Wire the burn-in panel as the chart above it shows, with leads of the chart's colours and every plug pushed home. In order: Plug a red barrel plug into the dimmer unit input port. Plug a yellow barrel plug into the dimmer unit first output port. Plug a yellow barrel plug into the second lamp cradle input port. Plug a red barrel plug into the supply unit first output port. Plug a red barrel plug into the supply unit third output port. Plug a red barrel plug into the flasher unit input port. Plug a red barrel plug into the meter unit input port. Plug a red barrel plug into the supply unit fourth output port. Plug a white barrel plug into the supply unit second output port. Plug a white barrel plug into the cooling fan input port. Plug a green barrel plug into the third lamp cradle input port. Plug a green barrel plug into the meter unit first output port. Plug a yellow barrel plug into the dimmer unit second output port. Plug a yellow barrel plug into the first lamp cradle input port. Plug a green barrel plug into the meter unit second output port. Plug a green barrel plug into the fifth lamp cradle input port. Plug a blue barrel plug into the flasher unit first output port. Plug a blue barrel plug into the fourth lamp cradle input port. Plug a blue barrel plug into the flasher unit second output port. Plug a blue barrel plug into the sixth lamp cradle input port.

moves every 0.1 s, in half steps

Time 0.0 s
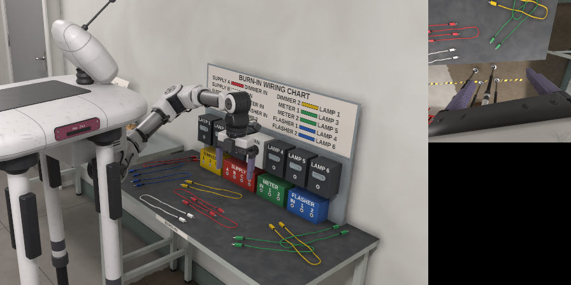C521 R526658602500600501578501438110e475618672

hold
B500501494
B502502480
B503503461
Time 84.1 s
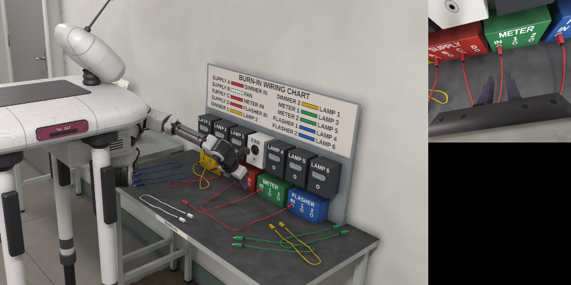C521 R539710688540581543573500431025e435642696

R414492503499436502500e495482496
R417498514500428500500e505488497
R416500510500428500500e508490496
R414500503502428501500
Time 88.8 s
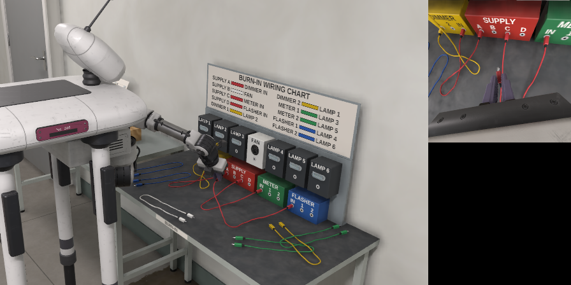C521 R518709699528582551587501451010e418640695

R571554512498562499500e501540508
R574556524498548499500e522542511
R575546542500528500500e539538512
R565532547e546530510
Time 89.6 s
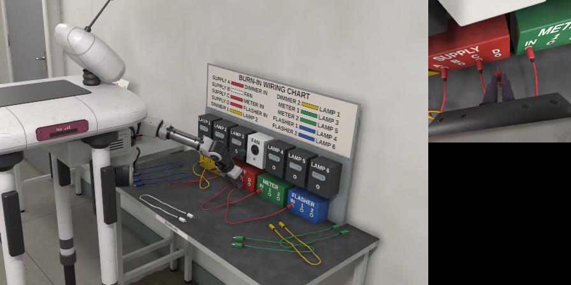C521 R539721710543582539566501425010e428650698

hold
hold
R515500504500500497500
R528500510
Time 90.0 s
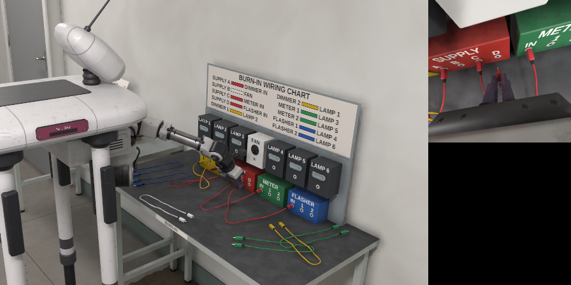C521 R541721711544581539566500425010e428651698

R532500514
R526500516e521498500
R520498517
R521498518
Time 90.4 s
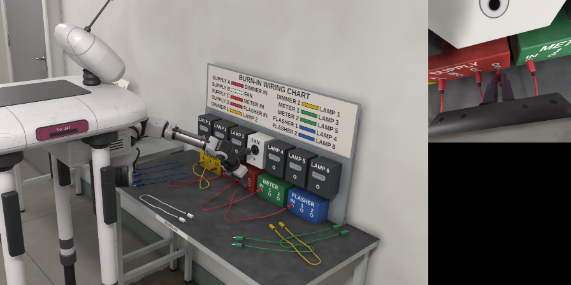C521 R546721714544581539566500425010e433652698

R523500519
R524500521
R523500519
hold
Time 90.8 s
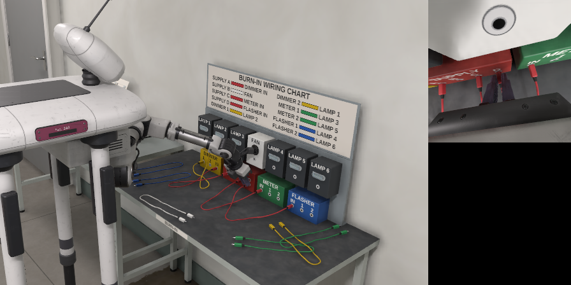C521 R547722716542583537566500425010e436652698

R511498509502500494500
R506498505
hold
R507498504
hold
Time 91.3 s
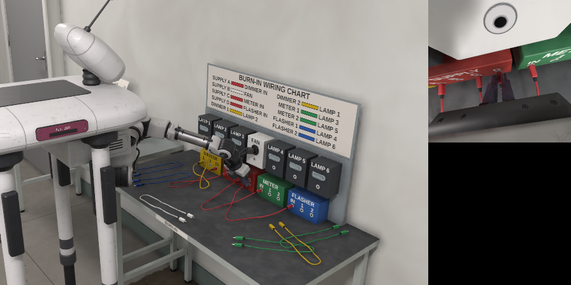C521 R547722716543582538566500425010e435653698

hold
R500502500500500500500
hold
hold
hold
R500500500
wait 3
R500500500500500500514
hold
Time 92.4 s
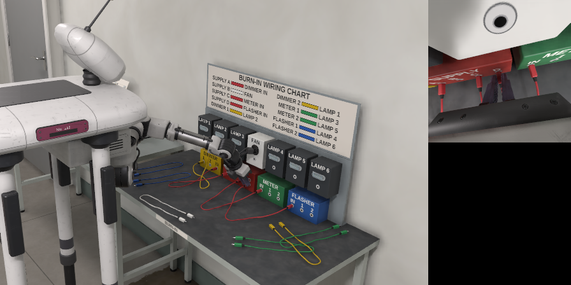C521 R547722716543582538566500425012e435653698

hold
hold
R497496497
R486484488503500497500
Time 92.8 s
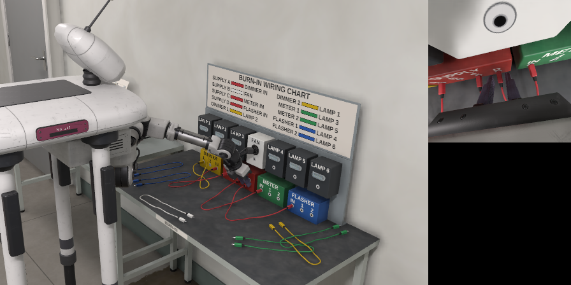C521 R547721715543582538566500425024e435653698

R471470475
R452460457e451468496
R434460442500502500500e438462492
R419464429500506500500e424462488
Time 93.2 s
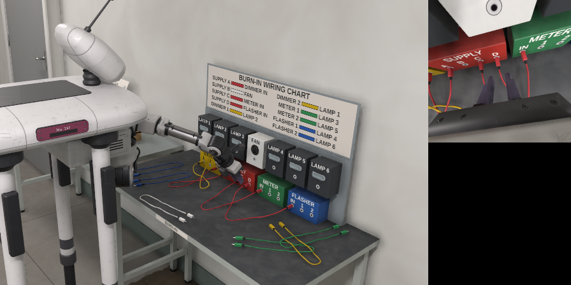C521 R537714706544581538566500425024e426647697

R415470423499516502500e414468485
R427480422499538502500e405478480
R440490428499556502500e403484476
R446496434500566500500e408484469
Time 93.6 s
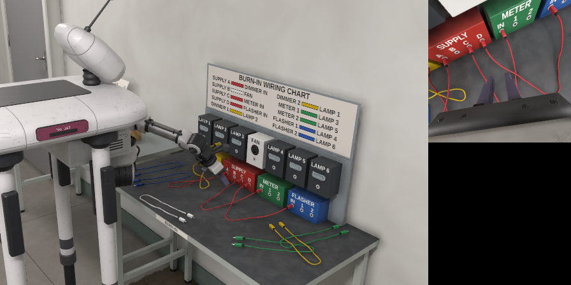C521 R523710691553581525543500410024e408643693

R448498435500570500500
R445500435497570500500
R439502436497570500500
R432502435498570499500
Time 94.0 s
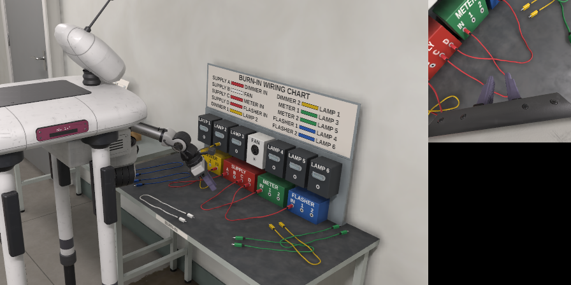C521 R511710678558581498497500400024e391641687

R425502434498570499500
R419504434498570499500e426564466
R417512437500570500500e438566468
R423530445500562500500e452562473
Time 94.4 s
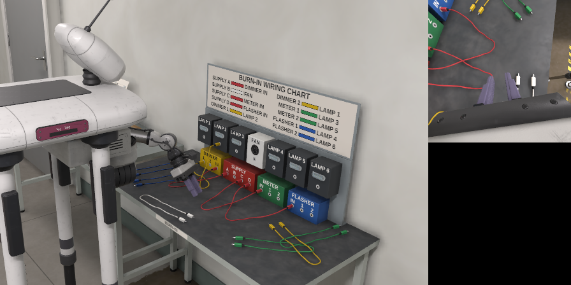C521 R495711665552581473452501412024e377652680

R434544454497552500500e470556480
R456548468497536500500
R476540479499520502500
R492524491
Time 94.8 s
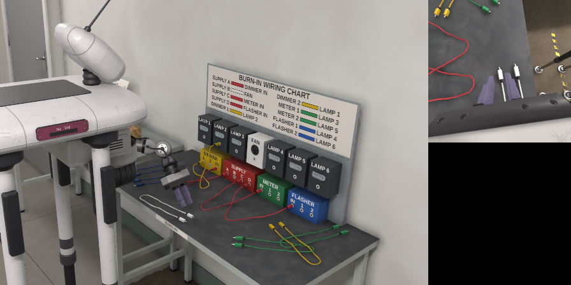C521 R487720659544581462434500425024e372661677

R498510496500504500500
R500502500500502500500
R500500500
hold
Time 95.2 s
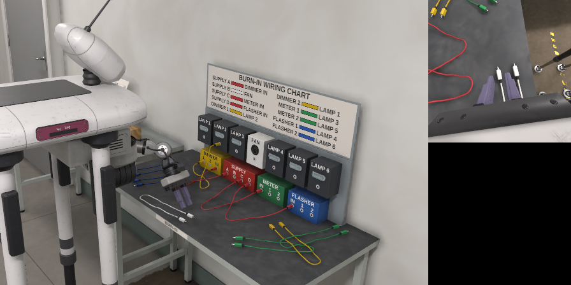C521 R487721659544581461434500425024e372662677

R506508500
R513520498502498501500
R515528494
R510530495
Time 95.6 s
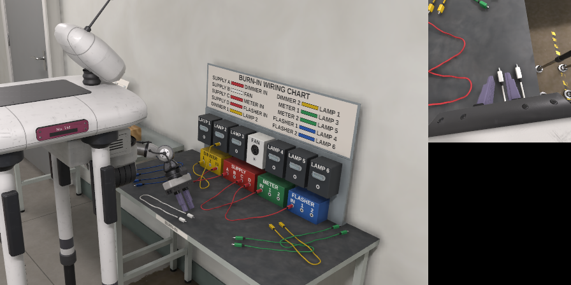C521 R489725658544582462434500425024e375663679

R504526498
R501518498e503504503
R500510500e506496502
hold
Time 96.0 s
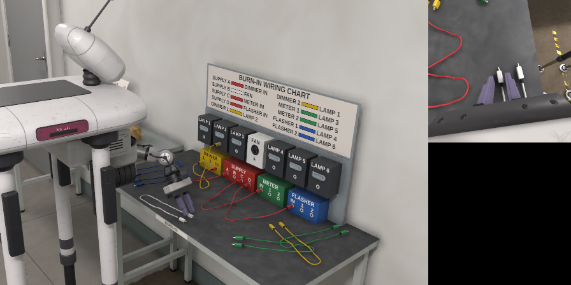C521 R490728658544582462434500425024e375664680

R500500500
hold
hold
R500500500499500502476
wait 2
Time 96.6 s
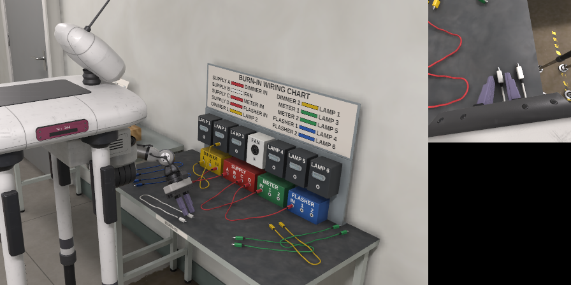C521 R490728658543582462434499425024e376664680

hold
hold
hold
R500496500
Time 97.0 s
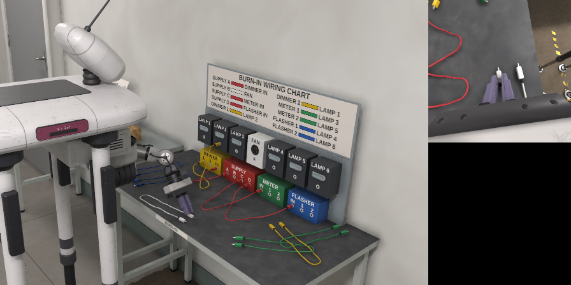C521 R490728658543582462434499425010e376664680

R500476500
R503452505500496500500
R513428522500482500500
R523420538500464500500e491448492
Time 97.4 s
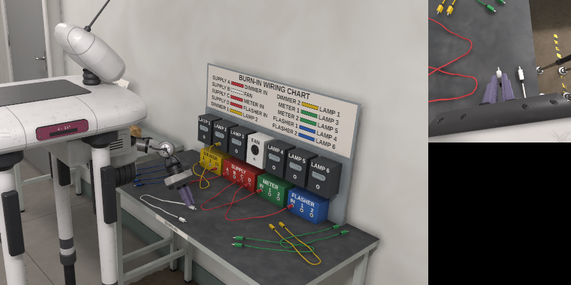C521 R491717661546582465440499420010e375660679

R532428556500448500500e496434492
R534446568500438500500e504432493
R533466575501432498500e506432492
R528484579501432498500e514426493
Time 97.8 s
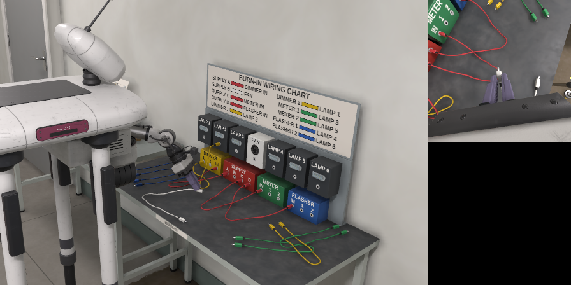C521 R498707674556582488479499402010e376647678

R521494581501432498500e522428495
R514500583500430500500e526446501
R508500580502430501500e519490511
R504498579503430500500
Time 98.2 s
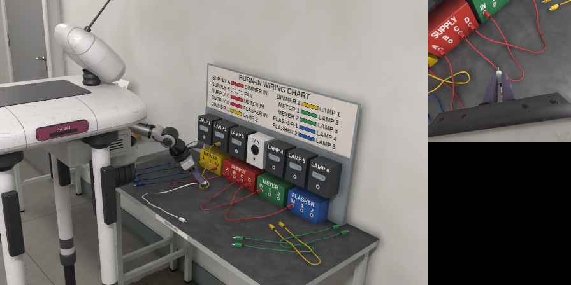C521 R500707690555582514526499403010e380637679

R498494580503430500500
R500498581502434501500
R521516583500448500500
R548538585500464500500e575530550
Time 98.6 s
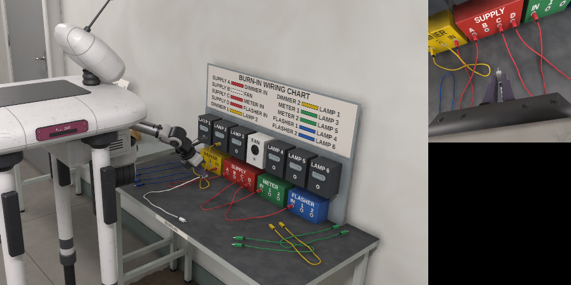C521 R502709707545582535562499421010e387638683

R571554583500480500500e590542555
R582554577e589544549
R578548566e580542539
R567540557e570536528
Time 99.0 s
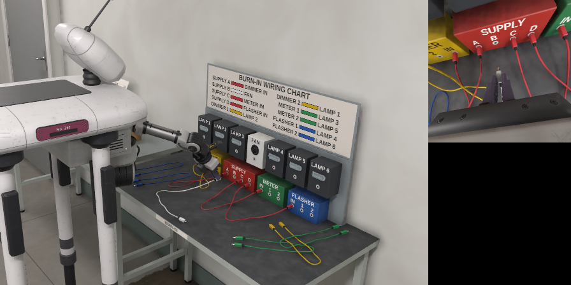C521 R517719722543582538566500425010e404647693

R552528544e553524518
R537520531
R518510515
R506504505
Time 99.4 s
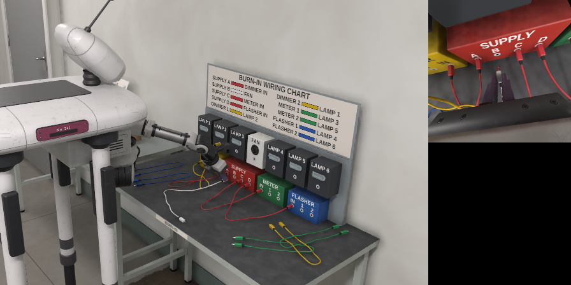C521 R524722728543582538566500425010e412651696

hold
hold
R503500500
R515498504501500498500
R527496512
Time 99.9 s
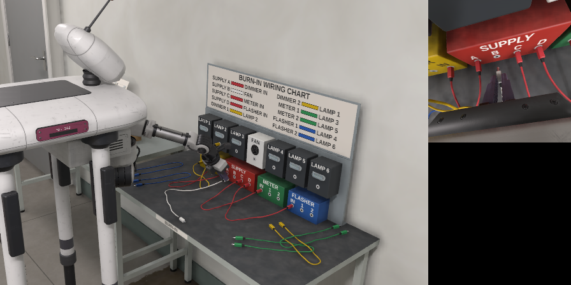C521 R526722728544581538566500425010e413651696

R528496516
R524498518
R521498515
R521498518
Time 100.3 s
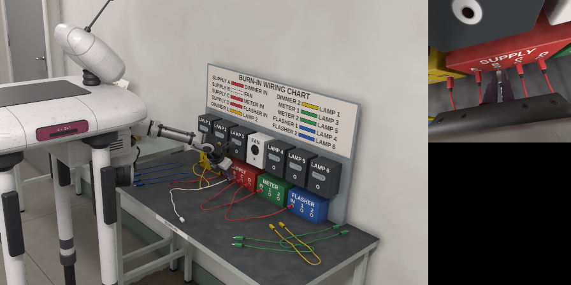C521 R530721732543582538566500425010e418652697

R523500519e526500503
R526500522
R523500519
hold
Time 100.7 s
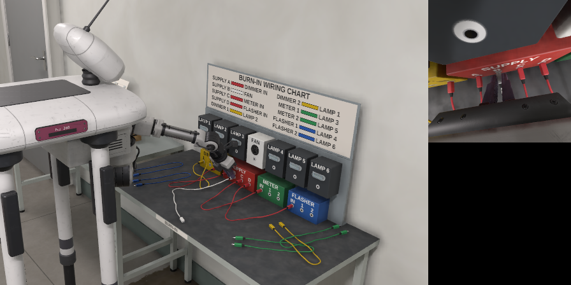C521 R532721734542583537567500425010e422652698

R511500509
R507500504
hold
R507498504
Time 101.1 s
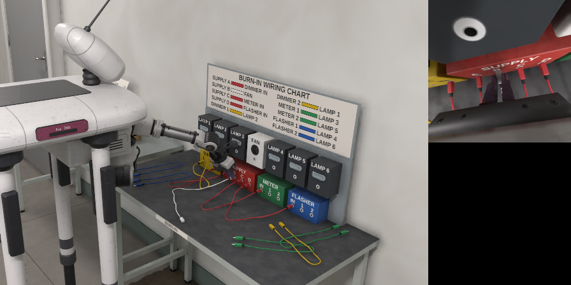C521 R532721734542582538567500425010e421652698

hold
hold
R500502500500500500500
hold
hold
hold
R500500500
hold
hold
hold
R500500500500500500514
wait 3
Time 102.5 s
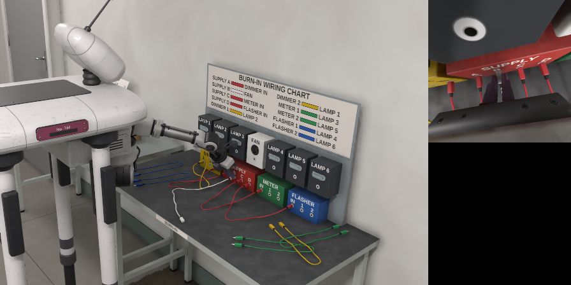C521 R532721734542582538566500425012e421652698

hold
hold
R497496497
R488482487503500497500
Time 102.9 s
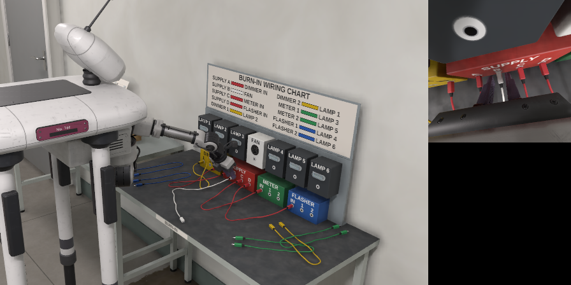C521 R532721733542582538567500425024e421652698

R472464474
R449452455e438462484
R430446441e426452476
R416446426e412452468
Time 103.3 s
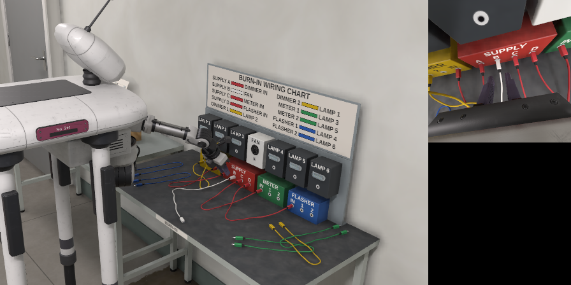C521 R523713725544581539567500425024e410646695

R409448418500502500500e404452458
R409454410500510500500e399456449
R421462407499522502500e406466447
R453486410499544502500e424490457
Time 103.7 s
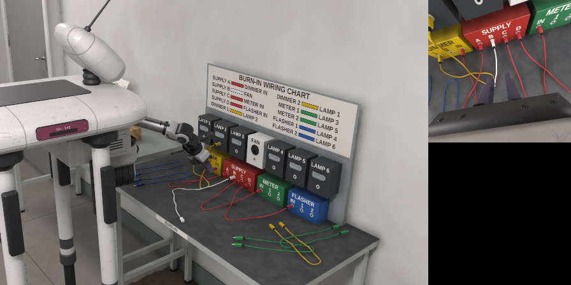C521 R505703708546581536561501421024e391637685

R483508415497564500500e444510471
R499520418497574500500
R499522418497576500500
R492522417500576500500
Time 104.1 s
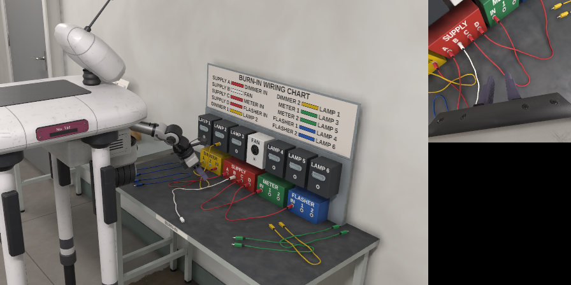C521 R503705691557581512519500402024e382641681

R483520418498576499500
R475518418497576500500e479560498
R469514419499576502500e484558500
R462510421500576500500e487556500
